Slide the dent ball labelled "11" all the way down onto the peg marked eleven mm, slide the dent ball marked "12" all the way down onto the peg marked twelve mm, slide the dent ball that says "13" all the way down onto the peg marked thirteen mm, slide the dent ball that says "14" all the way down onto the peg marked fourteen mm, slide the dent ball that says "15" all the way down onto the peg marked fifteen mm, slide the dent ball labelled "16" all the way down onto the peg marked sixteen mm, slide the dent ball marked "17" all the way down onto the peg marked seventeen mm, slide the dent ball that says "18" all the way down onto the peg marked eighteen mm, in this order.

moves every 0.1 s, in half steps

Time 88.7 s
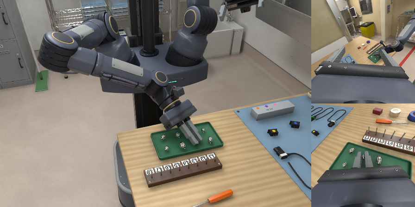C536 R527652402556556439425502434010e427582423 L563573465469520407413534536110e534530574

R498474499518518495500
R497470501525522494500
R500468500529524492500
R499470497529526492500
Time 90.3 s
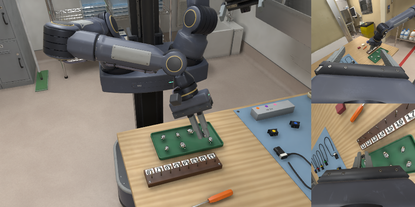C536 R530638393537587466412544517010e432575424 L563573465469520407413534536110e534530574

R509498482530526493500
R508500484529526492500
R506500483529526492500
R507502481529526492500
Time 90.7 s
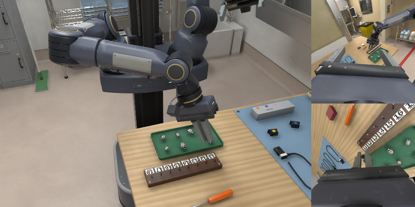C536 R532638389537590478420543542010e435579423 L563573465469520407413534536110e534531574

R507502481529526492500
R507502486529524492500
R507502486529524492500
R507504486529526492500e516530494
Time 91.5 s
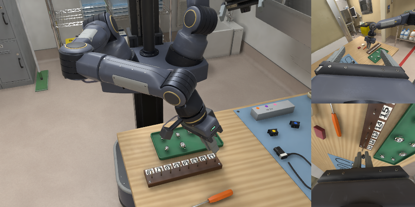C536 R535640383544590502448524582010e441589421 L563573465469520407413534536110e534531574

R503504495529524492500
R502504496528524493500
R501504498526524493500
R502504501523522494500
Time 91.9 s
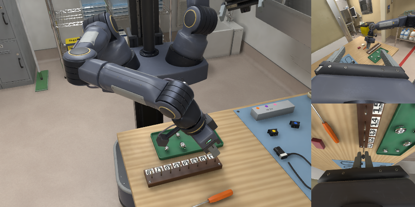C536 R536641382550586512464508593010e443593421 L563573465469520407413534536110e534531574

R500502500516516494500
R499500502511508496500
hold
hold
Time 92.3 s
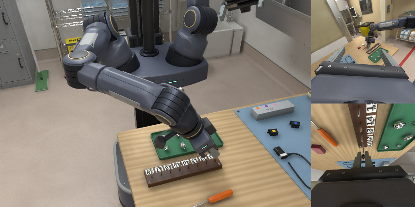C536 R536642382554583515471501596010e442595421 L563573465469520407413534536110e534531574

R499498502500500500500
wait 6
R501502503
R500506504
R500510504
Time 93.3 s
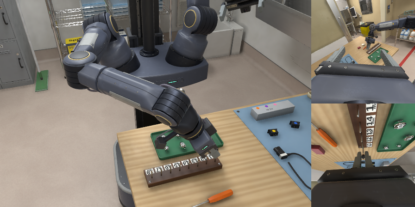C536 R536643382554583515471501596010e442595421 L563573465469520407413534536110e534531574

R499508502
R499508502
R499508502
hold
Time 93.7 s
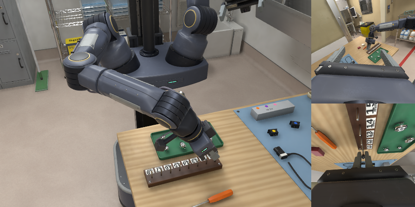C536 R536645382553583515471501596010e442596421 L563573465469520407413534536110e534531574

R499500502500502500500
hold
hold
R499504502499500502500
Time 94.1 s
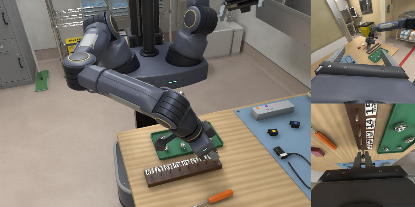C536 R536645382553583515472501596010e442596421 L563573465469520407413534536110e534531574

R499510502499500506500
R499514502495500515500
R499512502493500523500
R499514502490500529500
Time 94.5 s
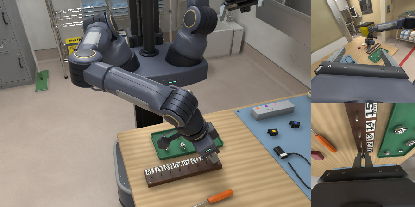C536 R535648382543590512472500596010e446594421 L563573465469520407413534536110e534531574

R497512501491500531500
R497510501490500529500
R499508502492500525500
R499508502494500517500
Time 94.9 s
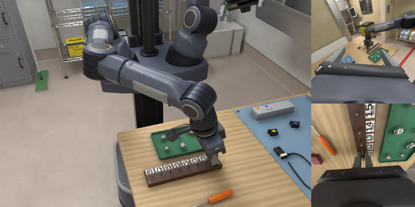C536 R535650382524597507472500596010e456590422 L563573465469520407413534536110e534531574

R499508502497500512500
hold
hold
R499500502500500500514
hold
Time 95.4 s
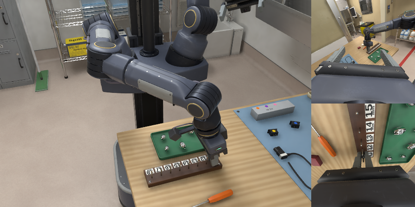C536 R535651382521598506472500596010e459589423 L563573465469520407413534536110e534531574

hold
hold
hold
hold
R497488501495496502500
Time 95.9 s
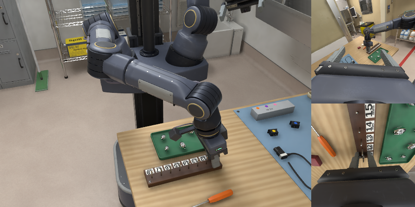C536 R535651382521598506472500596024e459589423 L563573465469520407413534536110e534531574

R497476501491490505500
R500462500484482510500
R500456500478476514500
R499456502475474515500
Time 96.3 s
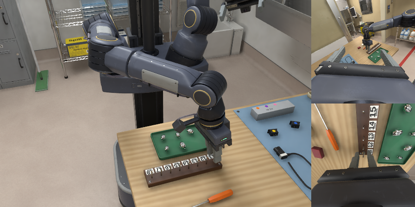C536 R535645381514599498461508592024e460584424 L563573465469520407413534536110e534531574

R496462507477472515500
R497474512477474515500
R497480519474472516500
R497488525474474516500
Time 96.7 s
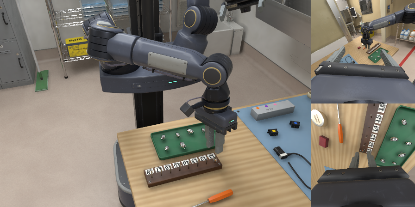C536 R535639383505598482443517580024e461576426 L563573465469520407413534536110e534531574

R497492530474472516500
R495496533477474515500e495478506
R494498539477474515500e495478506
R494496544477474515500
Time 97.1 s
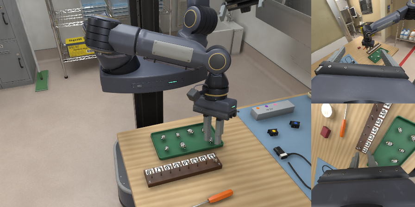C536 R534638390498594466426522564024e460571427 L563573465469520407413534536110e534531574

R496496545477472515500
R495498547477472515500
R495500547475474515500
R495504547474474516500
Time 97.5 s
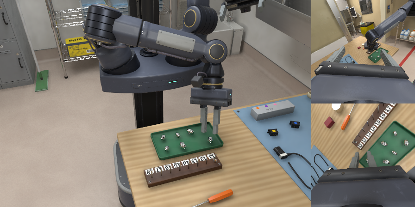C536 R534638399497586449413523544024e461565430 L563573465469520407413534536110e534531574

R495508547476474517500
R494512544477474515500
R495514542477474515500
R494518539477472515500
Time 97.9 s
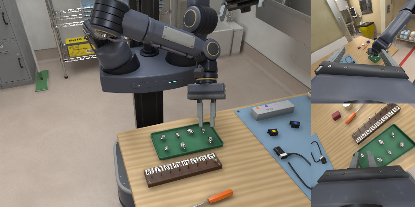C536 R533641408498576435404518523024e465561433 L563573465469520407413534536110e534531574

R496520536474472516500
R497520530475474515500
R498520526477476515500e532512507
R497518519479476516500
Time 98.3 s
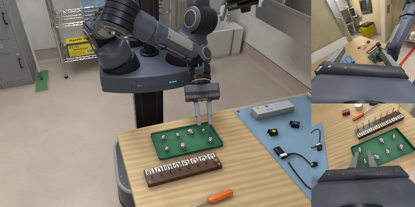C536 R533645414504563423400509502024e472562435 L563573465469520407413534536110e534530574

R498512513480478513500
R499508506485484508500
R498504504491492505500
R497500501496496503500
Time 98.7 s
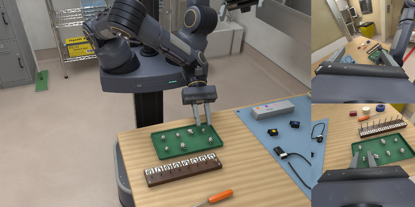C536 R533647416509555417401501490024e476563436 L563573465469520407413534536110e534530574

hold
hold
hold
R500508500500498500500
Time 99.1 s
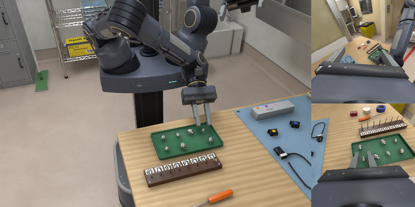C536 R533647416510555417401500489024e476563436 L563573465469520407413534536110e534530574

R500516500
R499520502500498500500
R499518502
R499512502
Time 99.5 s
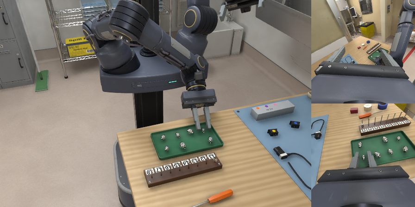C536 R534651416511555417401500487024e477566436 L563573465469520407413534536110e534530574

R497510501
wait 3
R499498502500500500485
hold
hold
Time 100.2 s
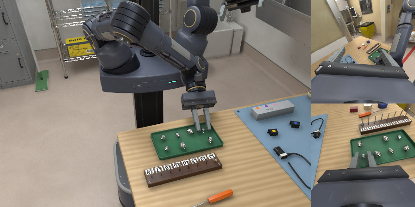C536 R534652416511555417401500487024e478567435 L563573465469520407413534536110e534530574

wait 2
R497500501500500500497
hold
R497500501500500500497
R497500501500500500497
R497500501500500500497
hold
R497496501504502497500
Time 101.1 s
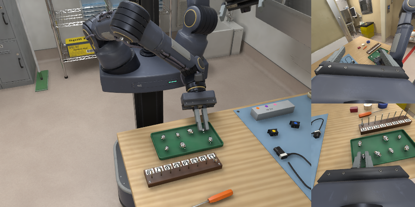C536 R534652416511555417401500487011e478567435 L563573465469520407413534536110e534530574

R497488501507506495500
R498478499513510491500
R498470499520516487500
R496466498526520484500
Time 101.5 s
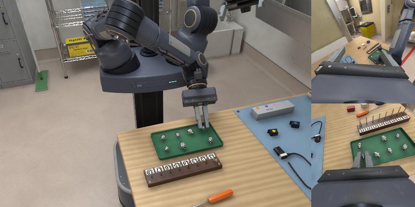C536 R533649416509562422400507494011e473564434 L563573465469520407413534536110e534530574

R495466496528520483500
R496470489527520482500
R496474485527522482500
R496476480528522483500
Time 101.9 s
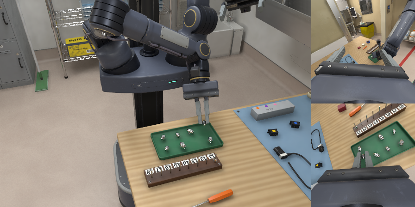C536 R533643414506575434403519512011e464561432 L563573465469520407413534536110e534530574

R495478478528520483500
R495482473527520482500
R494486471527522482500
R495488469527520482500
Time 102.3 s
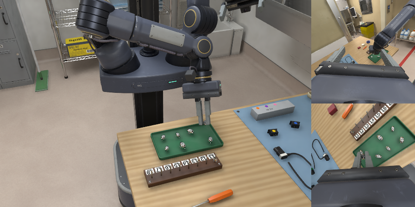C536 R532639408508586449409527531011e455561430 L563573465469520407413534536110e534530574

R494490466527520482500
R495494464528520483500
R495498464528522485500
R496498462527522482500
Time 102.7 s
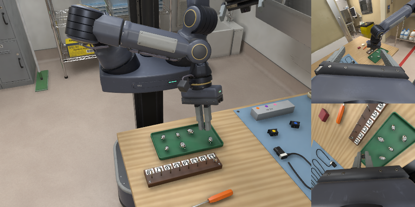C536 R531638401512593465418529549011e448566427 L563573465469520407413534536110e534530574

R494500462527522482500
R494500462527520482500
R495502464527520482500
R495502464527522482500
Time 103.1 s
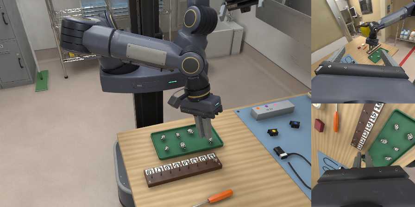C536 R530638393521596481431528567011e443572425 L563573465469520407413534536110e534530574

R496502467526520484500
R496502467526520484500
R495504469527520482500
R495506473527522482500
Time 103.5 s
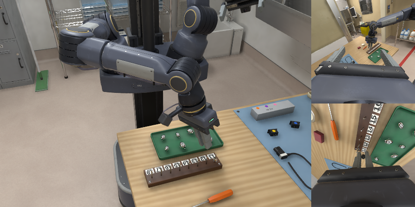C536 R530639386531595496445521581011e441580423 L563573465469520407413534536110e534530574

R498506477527522482500
R498506481527520482500
R499504484527520482500
R497504488526520484500
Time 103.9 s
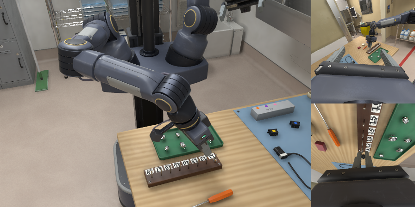C536 R529641381544590508460511591011e439587421 L563573465469520407413534536110e534530574

R498504495525518485500
R499502497519514489500
R500502500512510493500
R499500502506506496500
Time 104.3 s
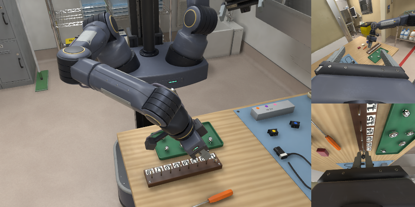C536 R529642380552584515471501596011e438592421 L563573465469520407413534536110e534530574

hold
R501498503
hold
hold
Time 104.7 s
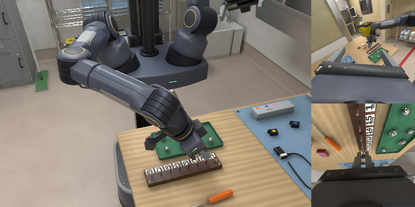C536 R529642380553584516472500596011e438592421 L563573465469520407413534536110e534530574

R499502502
R501506503499498497500
R501508503
R499508502500500500500
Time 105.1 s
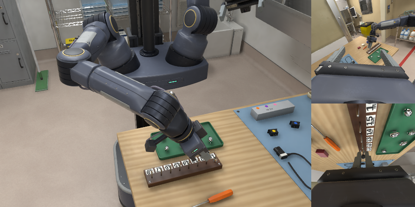C536 R530643380553583516471500596011e438593421 L563573465469520407413534536110e534530574

R499508502
R499506502
R499504502
hold
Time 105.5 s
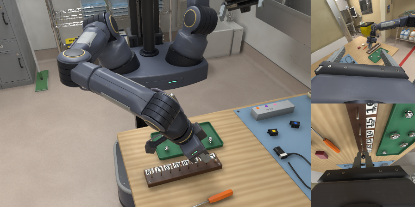C536 R529645380553583516471500596011e438594421 L563573465469520407413534536110e534530574

hold
hold
R499506502498500504500
R499514502496500509500
R499516502493500519500
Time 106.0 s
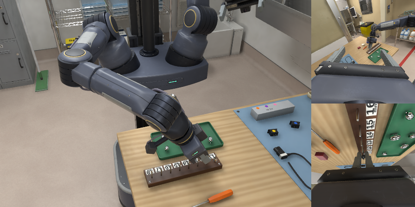C536 R529646380550585515471500596011e439593421 L563573465469520407413534536110e534530574

R499516502490500529500e541482502
R499516502490500533500
R499516502489500532500
R499512502492500525500
